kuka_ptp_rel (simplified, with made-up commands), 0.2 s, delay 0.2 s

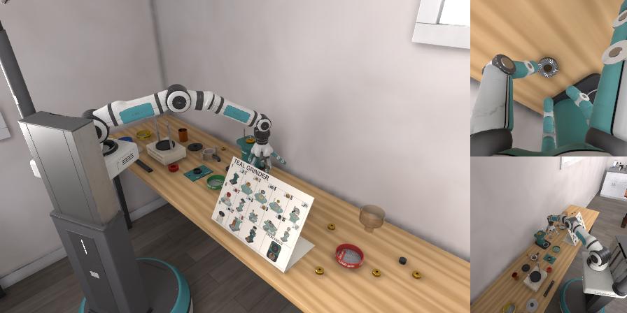R joints 52 72 48 0 60 -105, 501 -567 91, 0 0 -100, 60 80 0, 61, tips 0 -38 146, 113 -37 129, 23 31 147, -23 31 147, -112 -37 129. Torso joints 773. Base. Camera -813 -1011 983, 79 35 -51, 39 -92 -4

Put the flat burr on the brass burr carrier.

PTP_REL {A1 -0.14, A2 1.51, A3 -1.18, A4 0.01, A5 -0.42, A6 1.91}
GRIP(60.4)
